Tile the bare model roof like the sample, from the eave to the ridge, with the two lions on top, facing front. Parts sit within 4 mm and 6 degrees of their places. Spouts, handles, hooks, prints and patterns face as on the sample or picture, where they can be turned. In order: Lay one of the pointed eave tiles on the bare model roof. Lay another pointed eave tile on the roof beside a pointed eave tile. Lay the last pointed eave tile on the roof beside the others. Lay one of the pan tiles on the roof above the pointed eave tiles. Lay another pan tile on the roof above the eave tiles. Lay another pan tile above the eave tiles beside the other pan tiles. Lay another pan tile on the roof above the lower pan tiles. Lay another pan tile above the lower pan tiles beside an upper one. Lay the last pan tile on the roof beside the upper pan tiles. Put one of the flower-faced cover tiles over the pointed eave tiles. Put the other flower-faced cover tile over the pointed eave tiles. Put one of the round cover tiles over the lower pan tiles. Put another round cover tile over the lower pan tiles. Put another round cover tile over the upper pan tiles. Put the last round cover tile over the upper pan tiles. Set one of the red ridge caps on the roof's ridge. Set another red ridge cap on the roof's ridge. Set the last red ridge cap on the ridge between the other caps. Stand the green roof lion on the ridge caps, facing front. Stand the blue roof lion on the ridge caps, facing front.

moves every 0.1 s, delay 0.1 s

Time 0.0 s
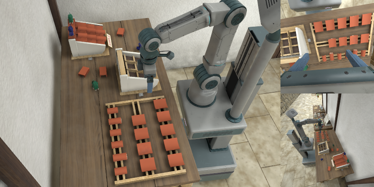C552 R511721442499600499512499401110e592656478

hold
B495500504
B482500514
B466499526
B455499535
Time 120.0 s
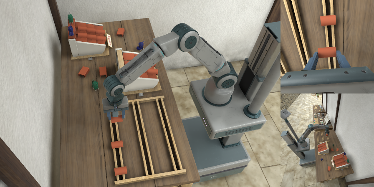C552 R476764426497600498402497483053e549679469

R511478548500500502500
R511481549500500502500
R511484551500500502500
R512486552500500502500
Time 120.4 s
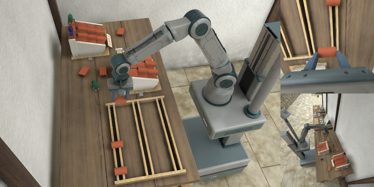C552 R480753449493600498402493482053e564668480

R512489552500500502500
R512491551500500502500
R513493552500500502500
R514495553500500502500
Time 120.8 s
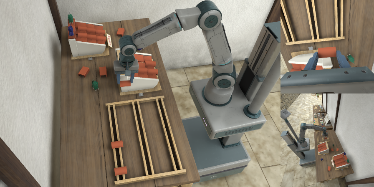C552 R485749468490599498402490482053e572664485

R514497552499500502500
R514499552499500502500
R514502552500500502500
R515505552500500502500
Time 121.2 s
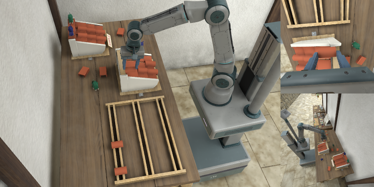C552 R490747490487599497402486482053e581661489

R517509550500500502500e510498512
R518514547500500502500e508499513
R517519539500500502500
R515522529
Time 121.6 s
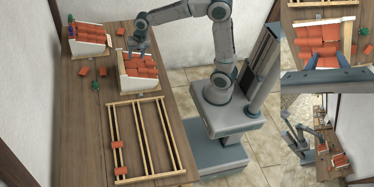C552 R497751512484599497403483482053e585660493

R512521517
R509518509
R506512504
R503506501500501501500
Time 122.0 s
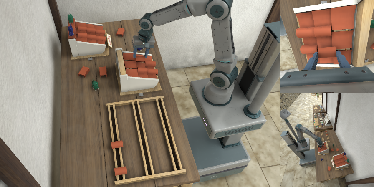C552 R502760521483598497403482482053e585661496

R501502500
R501501500500500500500
R500500500
hold
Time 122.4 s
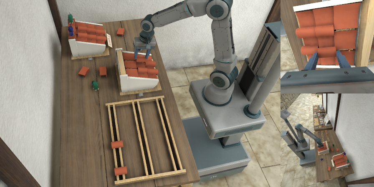C552 R503762521482598497403482483053e585661496

hold
hold
R501504500
R503508500
R502509500
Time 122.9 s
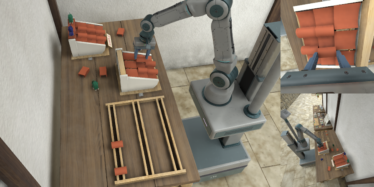C552 R503762521482598497403482483053e585661497

R499506500
R497504500500500501500
R497502500500500502500
R499503499499500504500
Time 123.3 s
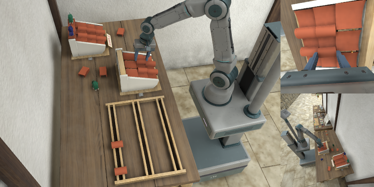C552 R503765521482598497403481483053e583661497

R499504499499500506500
R500503500499500505500
R500501500
hold
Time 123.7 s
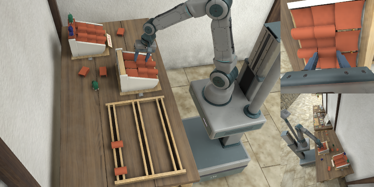C552 R502767521475597496405475483053e585661497

hold
R500500500500500500510
R500500500500500500506
hold
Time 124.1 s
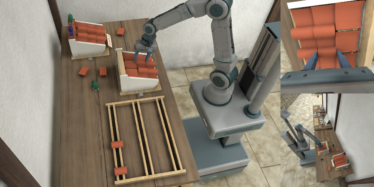C552 R502767521475597495405475483062e585661497

hold
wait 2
R502491499
R503482495
R502475483500500499500
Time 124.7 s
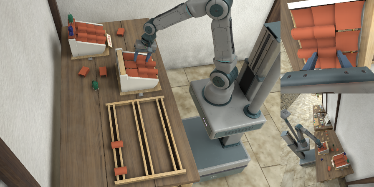C552 R503765521475597495405475483059e586661497

R499474470500500498500
R495478457501500497500
R492484449501500497509
R489491445501500497500
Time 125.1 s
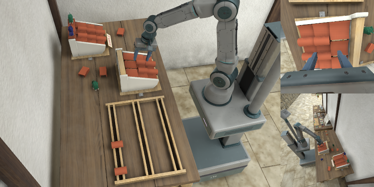C552 R502754506478597496404478483059e591658489

R488495444500500497500
R487499444500500497500
R486501444500500497500
R486503444500500497500
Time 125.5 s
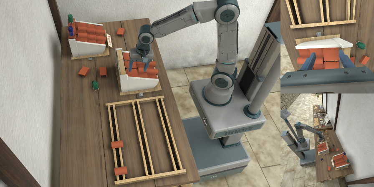C552 R498753485482598497403481483068e588659486

R486504445500499497500
R486505445500500497500e471509495
R486507445500500496500e469512494
R485508445500500497500e467514489
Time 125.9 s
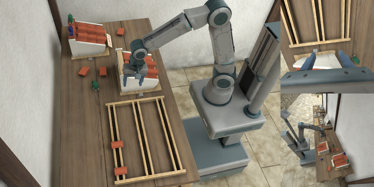C552 R492754459487599497402487483068e575663483

R485509445501500497500e467515485
R486510445501500497500
R486512446500500497500
R485513446500500497500
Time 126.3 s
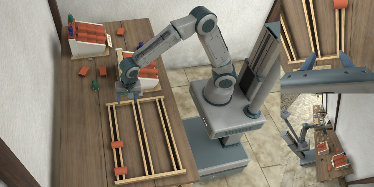C552 R487758438492600498402492483068e564668477

R485514446500500497500
R486518447500499497500
R487521450500499498500
R489523457500500498500
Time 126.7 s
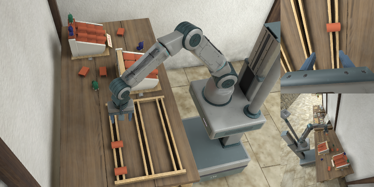C552 R481764415497600499402497482068e550679466

R491523466
R494521478500500499500e485521486
R496518488
R498513495
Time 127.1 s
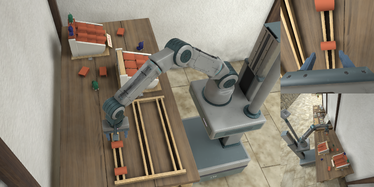C552 R477774400500600499402500482068e541690455

R499508498
hold
hold
hold
